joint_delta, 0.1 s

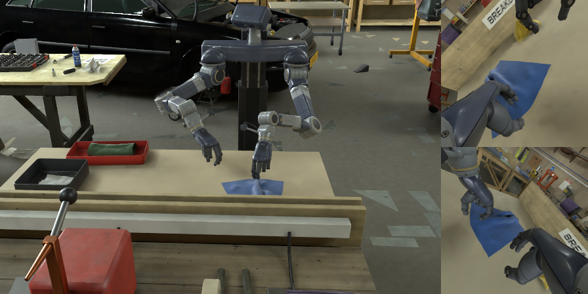R joints 42 74 -71 70 85 -62 -25, 628 -178 932, 7 8 -99, 70 71 11, 38, tips 15 20 125, 24 73 126, 6 73 125, -10 40 66, -22 39 59. L joints 9 51 -51 78 22 -79 30, 587 13 854, -3 1 -100, -97 24 3, 37, tips 15 -22 125, 23 -74 125, 6 -74 125, -10 -40 66, -22 -39 59. Torso joints 528. Base. Camera 2220 -55 1744, -90 -5 -43, -5 100 -1

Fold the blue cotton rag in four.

R500500500500500500500501t500500500i500500500m500500500r500500500l500500500 L544506510521559512399501t500502500i500500500m500500500r500500501l500500501 B500500500
